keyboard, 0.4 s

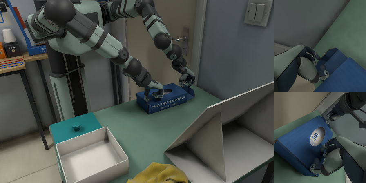R 55 465 762, 1 100 1, 90 -1 43, 13, tips 14 21 91, 14 58 91, 6 36 62, -8 34 56. L 216 475 884, -13 99 -6, -88 -14 -45, 9, tips 14 -26 89, 14 -60 91, 5 -36 59, -8 -35 53. Base. Camera 516, -2 48 88, 100 4 0

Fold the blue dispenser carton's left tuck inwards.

R> z2 L> a20 r13 s11 i2 l4 x9 thumb 1 -5 -1 index 1 5 -1 middle 0 0 -2 ring 0 0 -1
